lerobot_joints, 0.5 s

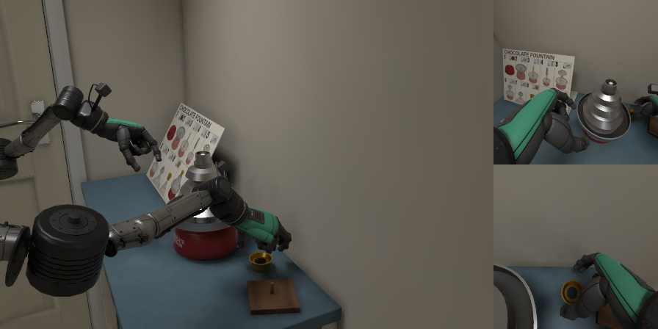R joints 80 18 -78 55 -138 51 -98, 744 -87 61, 18 35 -92, 89 -46 0, 78, tips 15 1 125, 24 93 125, 6 93 125, -10 40 66, -21 39 59. L joints 51 43 -32 124 33 -88 90, 552 142 230, 31 -48 -82, -85 -53 -1, 40, tips 15 -9 124, 15 -85 125, 7 -43 74, -10 -40 66, -22 -40 59. Torso joints 222. Base. Camera 302 -835 567, 45 83 -33, 88 -48 0
{"right_j1.pos": 80.1, "right_j2.pos": 18.3, "right_j3.pos": -77.6, "right_j4.pos": 54.8, "right_j5.pos": -137.9, "right_j6.pos": 51.3, "right_j7.pos": -97.9, "right_grip.pos": 81, "right_thumb_x.pos": 15.3, "right_thumb_y.pos": 0.5, "right_thumb_z.pos": 124.6, "right_index_x.pos": 23.5, "right_index_y.pos": 92.9, "right_index_z.pos": 125.4, "right_middle_x.pos": 6.1, "right_middle_y.pos": 93.2, "right_middle_z.pos": 125.4, "right_ring_x.pos": -9.6, "right_ring_y.pos": 40.4, "right_ring_z.pos": 65.6, "right_little_x.pos": -21.3, "right_little_y.pos": 38.9, "right_little_z.pos": 59.4, "left_j1.pos": 50.8, "left_j2.pos": 43.3, "left_j3.pos": -31.9, "left_j4.pos": 123.7, "left_j5.pos": 33.4, "left_j6.pos": -88.2, "left_j7.pos": 89.8, "left_grip.pos": 42, "left_thumb_x.pos": 15.1, "left_thumb_y.pos": -8.9, "left_thumb_z.pos": 124.4, "left_index_x.pos": 15.3, "left_index_y.pos": -84.7, "left_index_z.pos": 125.3, "left_middle_x.pos": 6.7, "left_middle_y.pos": -43.2, "left_middle_z.pos": 74.0, "left_ring_x.pos": -9.6, "left_ring_y.pos": -40.1, "left_ring_z.pos": 66.1, "left_little_x.pos": -21.7, "left_little_y.pos": -39.5, "left_little_z.pos": 59.5, "t1.pos": 221.5, "forward.pos": 0.0, "left.pos": 0.0, "turn_left.pos": 0.0}

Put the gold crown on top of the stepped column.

{"right_j1.pos": 78.0, "right_j2.pos": 15.4, "right_j3.pos": -78.7, "right_j4.pos": 48.7, "right_j5.pos": -138.0, "right_j6.pos": 47.7, "right_j7.pos": -99.0, "right_grip.pos": 63, "right_thumb_x.pos": 15.4, "right_thumb_y.pos": 8.0, "right_thumb_z.pos": 124.6, "right_index_x.pos": 23.5, "right_index_y.pos": 82.8, "right_index_z.pos": 125.4, "right_middle_x.pos": 6.1, "right_middle_y.pos": 83.2, "right_middle_z.pos": 125.4, "right_ring_x.pos": -9.6, "right_ring_y.pos": 40.2, "right_ring_z.pos": 65.5, "right_little_x.pos": -20.6, "right_little_y.pos": 39.2, "right_little_z.pos": 59.6, "left_j1.pos": 50.8, "left_j2.pos": 43.3, "left_j3.pos": -31.9, "left_j4.pos": 123.8, "left_j5.pos": 33.4, "left_j6.pos": -88.2, "left_j7.pos": 89.8, "left_grip.pos": 42, "left_thumb_x.pos": 15.3, "left_thumb_y.pos": -9.1, "left_thumb_z.pos": 124.4, "left_index_x.pos": 15.2, "left_index_y.pos": -84.2, "left_index_z.pos": 125.3, "left_middle_x.pos": 6.7, "left_middle_y.pos": -43.2, "left_middle_z.pos": 74.1, "left_ring_x.pos": -9.6, "left_ring_y.pos": -40.2, "left_ring_z.pos": 65.5, "left_little_x.pos": -21.6, "left_little_y.pos": -39.5, "left_little_z.pos": 59.6, "t1.pos": 221.5, "forward.pos": -0.2, "left.pos": 0.0, "turn_left.pos": 0.0}
